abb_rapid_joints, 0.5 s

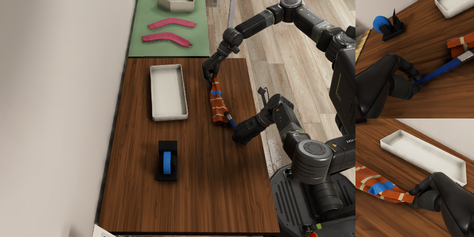R joints 105 71 -107 98 96 -37 22, 548 -318 20, -5 34 -94, 99 14 0, 0, tips 18 45 125, 29 52 126, 5 38 120, -10 43 56, -22 42 51. L joints 108 23 -107 119 54 -82 119, 471 24 24, 3 -13 -99, -97 -23 1, 4, tips 15 -35 124, 24 -54 125, 8 -53 125, -10 -42 56, -22 -41 51. Torso joints 183. Base. Camera 746 867 1078, -2 -68 -74, -100 5 -1
T_ROB_R: MoveAbsJ [105.5,71.1,-107.4,98.4,96.1,-37.2,22.3], vmax, fine, tool0;
T_ROB_R: g_MoveTo 0.0;
T_ROB_R: Set_thumb [18.2,45.5,125.1];
T_ROB_R: Set_index [29.0,52.4,126.3];
T_ROB_R: Set_middle [5.0,37.9,120.1];
T_ROB_R: Set_ring [-10.1,42.7,55.6];
T_ROB_R: Set_little [-21.9,42.0,50.8];
T_ROB_L: MoveAbsJ [108.5,23.0,-106.7,119.0,53.6,-82.3,118.7], vmax, fine, tool0;
T_ROB_L: g_MoveTo 3.8;
T_ROB_L: Set_thumb [15.5,-35.2,124.4];
T_ROB_L: Set_index [24.0,-54.5,125.2];
T_ROB_L: Set_middle [8.3,-53.4,124.6];
T_ROB_L: Set_ring [-10.3,-42.1,56.0];
T_ROB_L: Set_little [-21.9,-41.2,51.2];
Set_torso [182.8];
Set_base [0.0,0.0,0.0];

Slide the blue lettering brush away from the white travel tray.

T_ROB_R: MoveAbsJ [104.4,73.2,-105.9,96.1,100.4,-38.3,15.8], vmax, fine, tool0;
T_ROB_R: Set_thumb [17.5,65.8,117.0];
T_ROB_R: Set_index [20.8,38.7,120.7];
T_ROB_R: Set_middle [5.0,39.7,121.2];
T_ROB_R: Set_ring [-10.6,42.3,55.8];
T_ROB_R: Set_little [-21.3,41.3,51.1];
T_ROB_L: MoveAbsJ [108.6,23.8,-106.8,118.3,53.2,-80.5,116.0], vmax, fine, tool0;
T_ROB_L: g_MoveTo 0.0;
T_ROB_L: Set_thumb [17.9,-61.3,113.2];
T_ROB_L: Set_index [21.0,-43.3,120.6];
T_ROB_L: Set_middle [5.6,-41.8,118.7];
T_ROB_L: Set_ring [-10.6,-42.3,55.8];
T_ROB_L: Set_little [-21.3,-40.8,51.6];
Set_base [0.0,-0.1,0.0];
